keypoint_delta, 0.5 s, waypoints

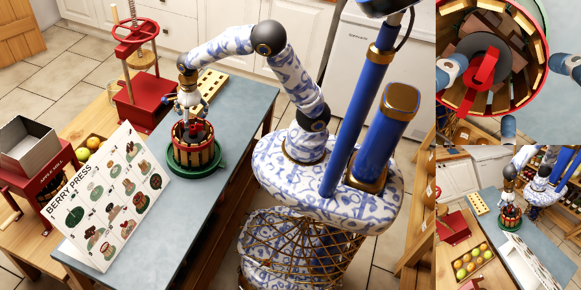R -92 971 1023, -1 100 0, 17 0 98, 86, tips 0 -51 147, 44 25 147, -44 25 147. Base. Camera 1164, 1 74 67, 100 -1 0

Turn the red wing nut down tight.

R515501544510500496489499508t500501499i500500500m500500500 B500500500
